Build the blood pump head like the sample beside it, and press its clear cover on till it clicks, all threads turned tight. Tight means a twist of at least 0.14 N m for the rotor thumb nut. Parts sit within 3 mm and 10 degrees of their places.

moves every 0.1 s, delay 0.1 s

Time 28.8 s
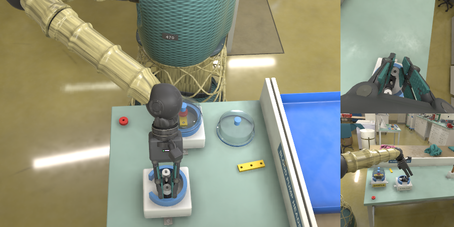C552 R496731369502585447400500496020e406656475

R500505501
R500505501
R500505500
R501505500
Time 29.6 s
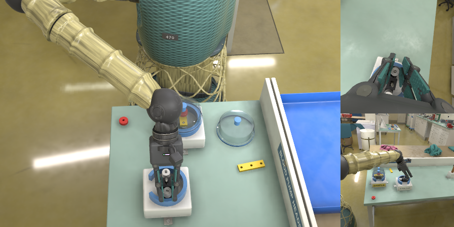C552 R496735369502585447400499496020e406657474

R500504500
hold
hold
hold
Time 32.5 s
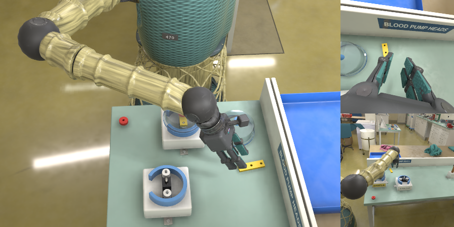C552 R546738396550586491482500402032e412688458

R529524516500477498500
R521517512500483498500
R514512509500489498500
R506506504500495499500
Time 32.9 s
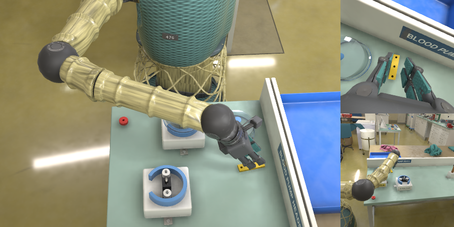C552 R559749403552585509517500401032e422702452

hold
R500500500
hold
hold
R502506500500500500512
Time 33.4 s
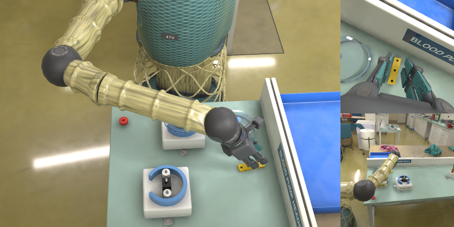C552 R560750404552584511521500402032e424704452

R503512500500501500500
R503514500
R501511500
R500506501
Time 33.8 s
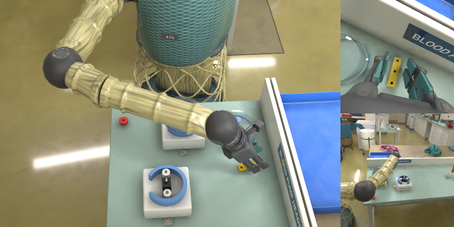C552 R561754404552584511521500402044e424706451

R500502500
hold
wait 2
R500501500500500500460
R500502499500500500460
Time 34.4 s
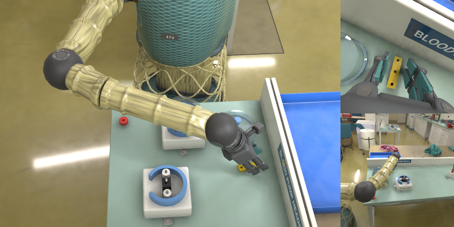C552 R561756404553584511520500402044e424707451

R500502499500500500460
R500501500500500500475
hold
R500499500
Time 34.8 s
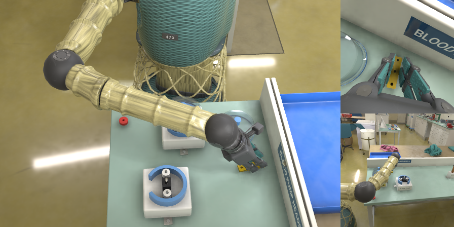C552 R561756403553584511520500402021e424707451

R500491500
R499480500500501500500
R494472498500505501500
R486469494500511501500
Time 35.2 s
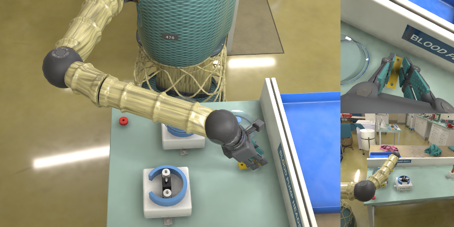C552 R561751403553584510519500402021e424705451

R476469490500518501500
R469470487500524501500
R464470485500527501500
R462472484501529501500
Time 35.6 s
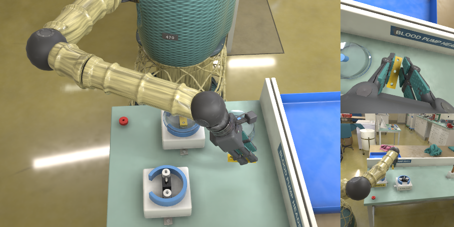C552 R550738398552585495489500401021e415692456

R460474483501530501500
R460478483500531501500
R461480484500531501500
R461483484500531501500
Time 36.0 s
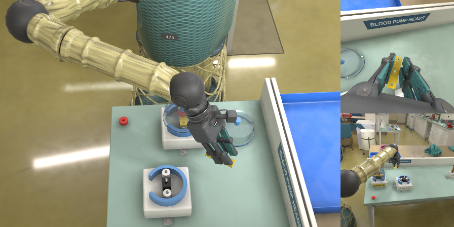C552 R532727391544586473446501416021e405675466

R460486484500531501500
R460488483499531500500
R460492484499530500500e498474517
R461495484500530500500e501478514
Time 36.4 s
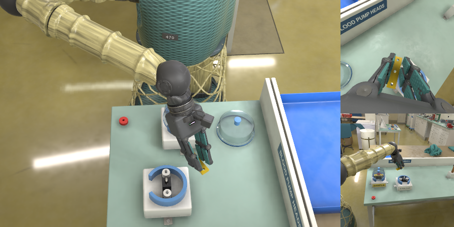C552 R515721384527585456414500448021e401660475

R463498485500528500500e504481511
R468501487499525501500e506484508
R475506490498520501500
R483511493499514501500
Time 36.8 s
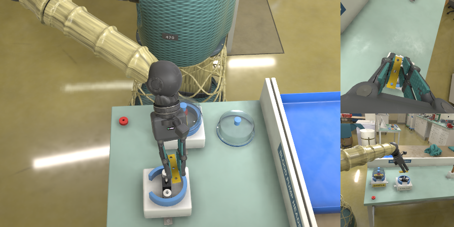C552 R499721378508585448401500485021e401652480

R491515497500508500500
R497516499
R500511500
R501504500
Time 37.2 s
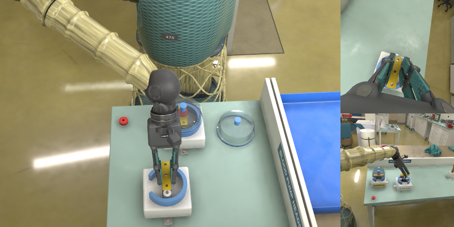C552 R496727377503585447400500495021e402652480

hold
hold
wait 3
R500500500499500500500
R500502501499501501500
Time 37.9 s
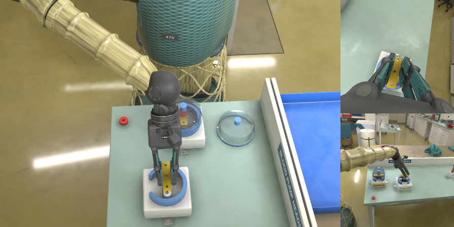C552 R496728377503585447400500495021e402652480

R500503501
R501504501
R500505500
R500506500
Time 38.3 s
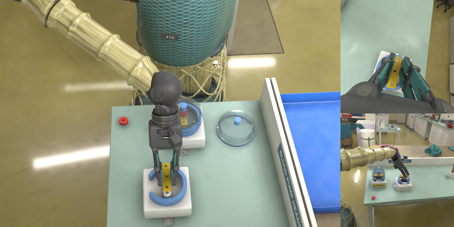C552 R496729377502584446400499496021e403652480

R500505500
R500505500
R500505500
R500505501
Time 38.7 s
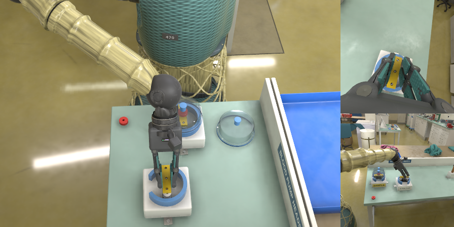C552 R496731377502584446400499496021e403653479

R501505501
R501505500
R500505500
R500508500
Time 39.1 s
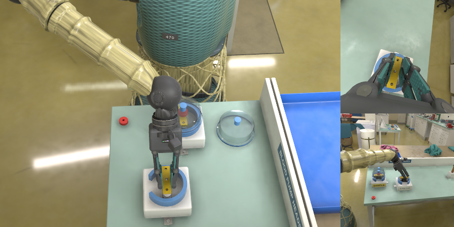C552 R496733377501584446400499496021e403653479

R500510500
R500512499
R500513499501500500500
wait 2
R500511499
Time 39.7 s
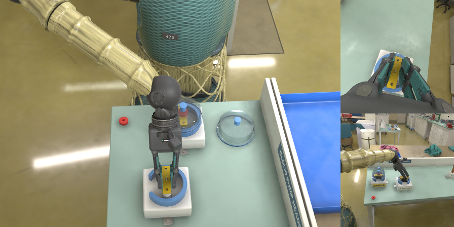C552 R496733377502583445400500496021e403653479

R500508498
R500505498501499500500
R501504498501497500500
R501503499
R501499500500501500500
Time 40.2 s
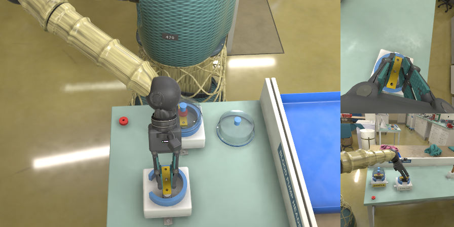C552 R496734377503584446400499494021e402654479

R501499501499504500500
R501501501500505500500
R500502501
R500501501500499500500
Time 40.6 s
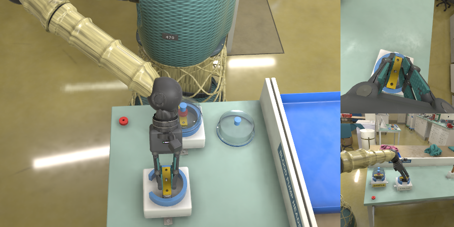C552 R496734377500584446400499498021e404653478

R500501501500496500500
R499500501500495500500
R499501500
R499501500500501500500
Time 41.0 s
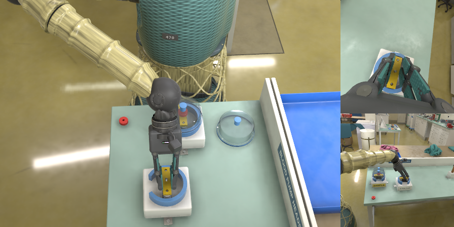C552 R496734377503584446400499494021e402654479

R500501500500504500500
R500501499500505500500
R500501499
R501501499500499500500
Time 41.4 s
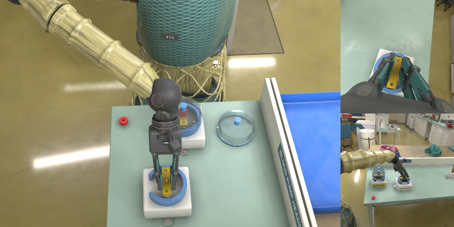C552 R496735377501584446400500498021e403653478

R501502500500497500500
hold
hold
hold
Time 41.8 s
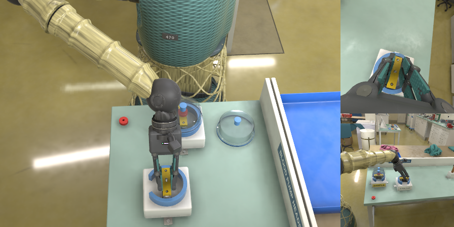C552 R496735377502584446400500496021e403654478

R500500500500500500527
hold
hold
hold
R501494500
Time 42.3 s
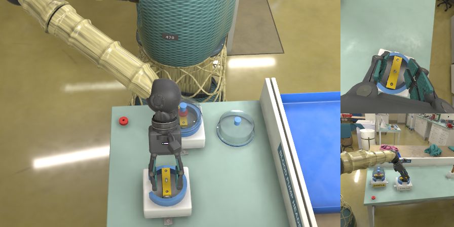C552 R496735377502584446400500496048e403654478

R501485501
R500477503500499501500
R498472505500496502500
R494476511500491505500
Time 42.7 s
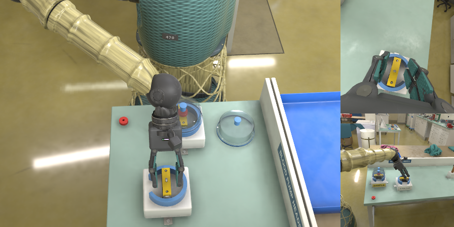C552 R496729377502584446400499495048e403652480

R490486518501486509500
R487494525501480513500
R484497531501474516500
R481500536501471518500
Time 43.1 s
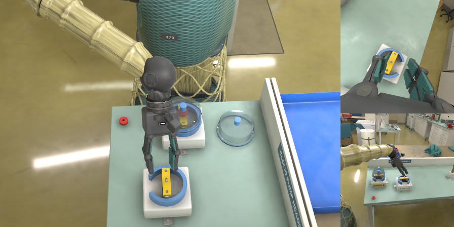C552 R492722385502585447404487475048e397648486

R480502537502470519500
R481504537502469519500
R482507537502469518500
R481510537502469518500
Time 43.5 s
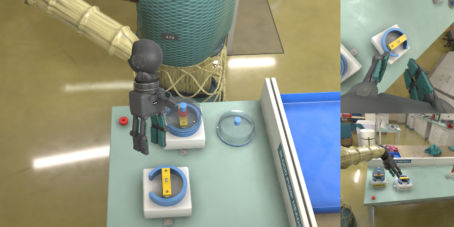C552 R484723400502586449432464436048e386647495

R480511537502469518500
R481513537502469517500
R481516537502469517500e473510518
R481518537502468517500
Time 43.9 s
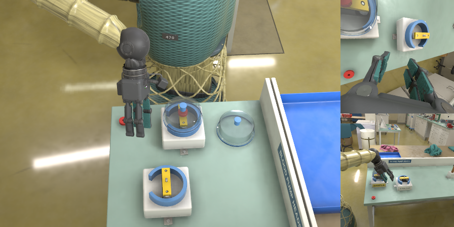C552 R476727417503588452479454414048e374648504

R481520536502468517500
R481522537502468516500
R481524537502468516500
R481523534502470515500
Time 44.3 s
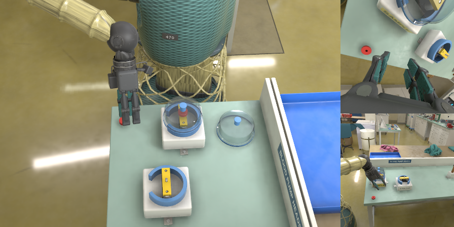C552 R468736433503589455532457416048e363653513

R484521531502473513500
R488517525501479511500
R491513517501485508500
R495508510501491504500
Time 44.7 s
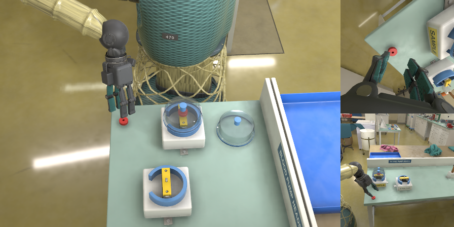C552 R461745446503591458570468436048e355657520

Re497505501
hold
hold
hold
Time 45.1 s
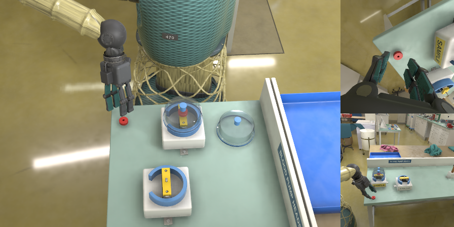C552 R459747449503591459576471442048e354659521

hold
R501502498506500501500
R502505496512500502500
R504508493518500502500
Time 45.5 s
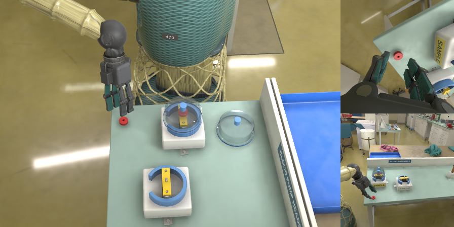C552 R459747449503592462576473441048e354659520

R504511492521500502500
R504513492521500501500
R504515494518500501500
R502517496511501501500
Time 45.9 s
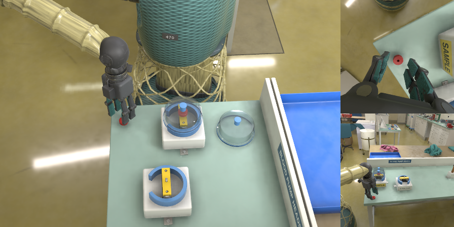C552 R461752446501599490577493436048e361659509

R501516499
R500510500501500500500
hold
hold
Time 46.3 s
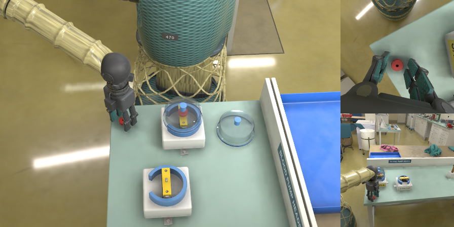C552 R461758445500600500576500435048e364662503

hold
hold
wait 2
R500499500500500500460
R500499500500500500460
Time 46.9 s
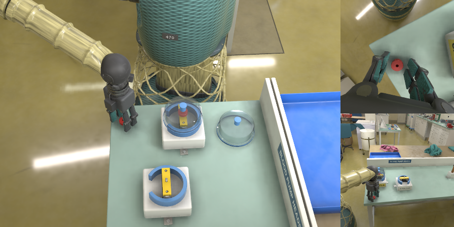C552 R461758445500600500576500436048e364662503

R500500500499500500460
R500500500500500500473
hold
R500498500
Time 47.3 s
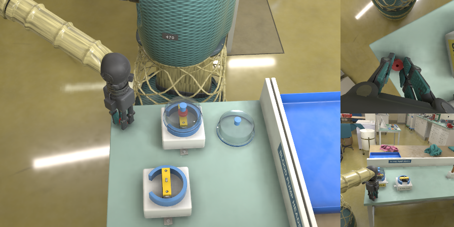C552 R461758445500600500576500436024e364662504

R501490500
R502480499498499500500
R505472493495496500500
R509469485490492500500
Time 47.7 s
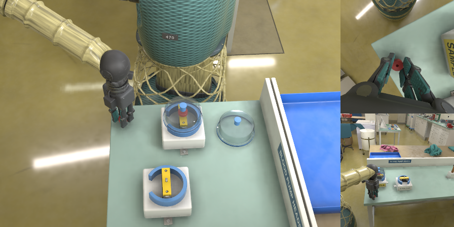C552 R461754444500600499577499436024e364660505

R514469474483487500500
R519469466478482501500
R523468458477478503500
R526468453479476505500e513495489
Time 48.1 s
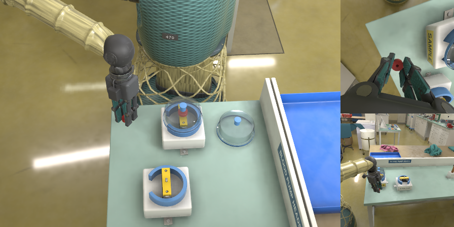C552 R467740434502597477587487453024e366655507

R528471450483475506500e518497483
R528475449488475508500e524497478
R529478448494474510500e530500471
R529483447501474512500e536504464
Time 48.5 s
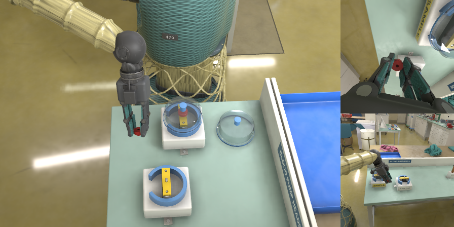C552 R478728413506590456599489491024e374653500

R528490448510475512500
R526495452517476512500
R523499460520478510500
R519502469521482508500
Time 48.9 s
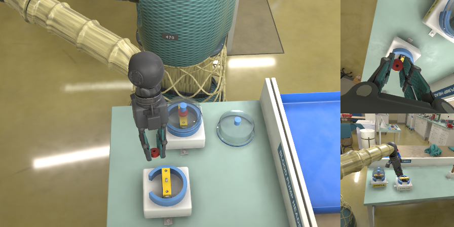C552 R489722391505596471596504528024e393657482

R514506478517487505500
R511510484512491503500
R505514491506495502500
R501516497502498501500
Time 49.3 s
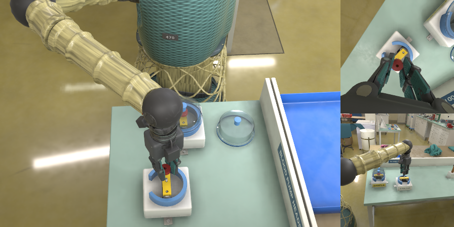C552 R495725380500600498587501549024e412665468

R500511500
hold
hold
hold
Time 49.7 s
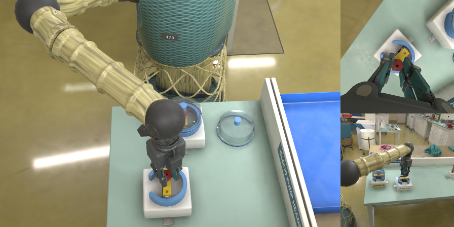C552 R496729379500600500586500550024e413668466

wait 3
R500501500
R499502501501500500500
R499503501501502500500
R499504500500505500500
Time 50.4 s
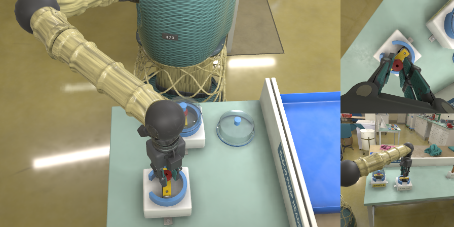C552 R496730379500600500587500550024e413668466

R500505500500508500500
R500505500500509500500
R500504500500509500500
R500506500500509500500
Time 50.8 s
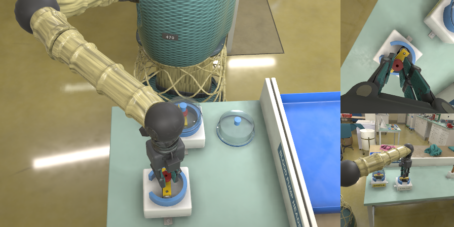C552 R496731379500600500592500540024e413668466

R500507500500508500500
R500505500500507500500
R500502501500505500500
R499502501500503500500
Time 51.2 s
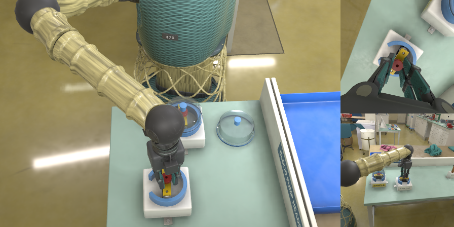C552 R496733379500600500596500529024e413668466

hold
hold
R499502500500522500500
R499502500500545500500
